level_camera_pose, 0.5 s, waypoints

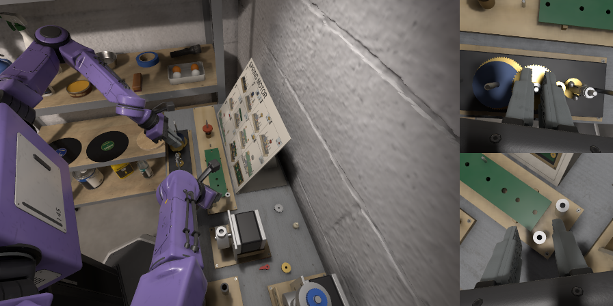R -67 626 324, 27 87 42, 83 1 -56, 36. L -208 628 536, 48 87 5, 11 0 -99, 12. Base. Camera 721, -1 79 61, 100 2 0
R483656331527587542583501444036 L448657384548587505511500401012 B500500500

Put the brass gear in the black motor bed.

L448657384548587505511500401023
